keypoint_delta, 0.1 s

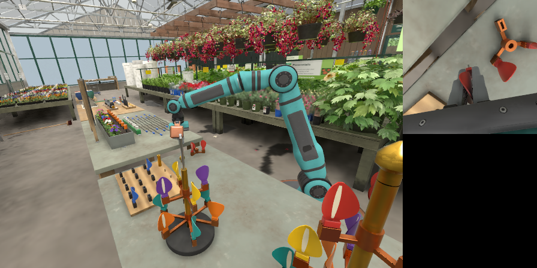R -142 423 1010, 5 100 0, 100 -5 9, 9. Base. Camera 509, -2 35 94, 100 5 0

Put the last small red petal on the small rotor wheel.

R550506539510500501491501510 B500500500
